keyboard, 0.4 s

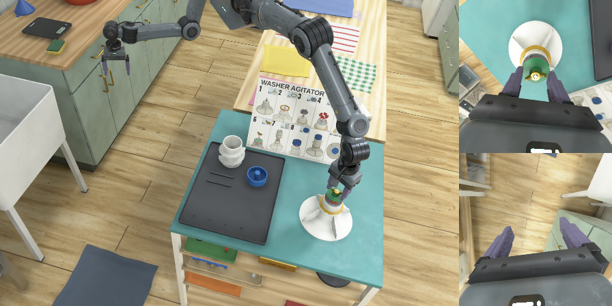R -493 1165 1520, -2 99 -15, -99 -4 -15, 94. L 419 1062 773, 0 100 0, -63 0 78, 50. Base. Camera 1238, 3 75 66, 100 -4 0

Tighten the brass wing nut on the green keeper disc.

L> q48
